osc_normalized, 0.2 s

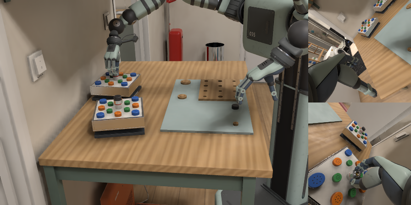R 616 -328 105, 0 0 -100, 63 77 0, 25, tips 13 20 105, 20 58 106, 5 58 106, -8 34 55. L 415 338 182, 1 0 -100, -90 44 0, 81, tips 13 10 103, 18 -89 104, 3 -89 105, -11 -90 102. Base. Camera 1007 1014 563, -35 -84 -40, -91 41 -5

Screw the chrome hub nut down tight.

[0.001, 0.002, -0.001, -0.005, 0.000, -0.270, 0.77, 0.002, 0.047, -0.017, -0.005, -0.011, -0.011, 0.000, -0.006, -0.010, 0.000, 0.000, -0.014, 0.003, -0.002, 0.000, 0.000, 0.000, 0.000, -1.00, 0.000, 0.000, 0.000, 0.000, 0.000, 0.000, 0.000, 0.000, 0.000, 0.000, 0.000, 0.000, 0.000, 0.000, 0.000]
